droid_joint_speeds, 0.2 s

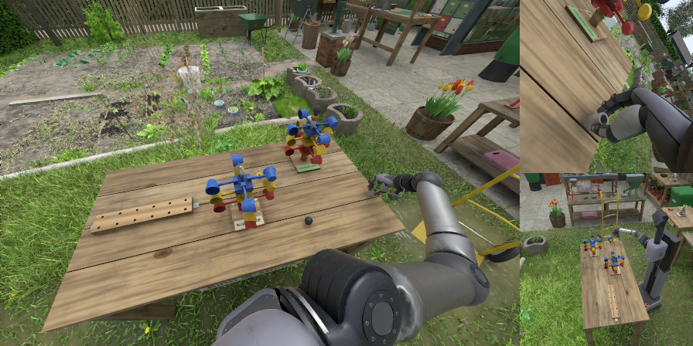R joints 128 127 64 67 -88 -57 -44, 198 -672 38, -1 0 -100, 94 -33 -1, 16, tips 13 24 104, 20 52 105, 6 54 105, -8 34 52. Torso joints 756. Base. Head -33 50. Camera 114 -45 645, 54 -35 -77, -54 -84 0

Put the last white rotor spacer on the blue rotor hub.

[-0.15, -0.01, 0.22, 0.13, -0.02, -0.12, 0.12, 0.99, 0.000, 0.000, 0.000, 0.000, 0.000, 0.000, 0.000, 0.000, 0.000, 0.000, 0.000, -0.006, 0.000, 0.000, 0.000, 0.00, 0.00, 0.00]
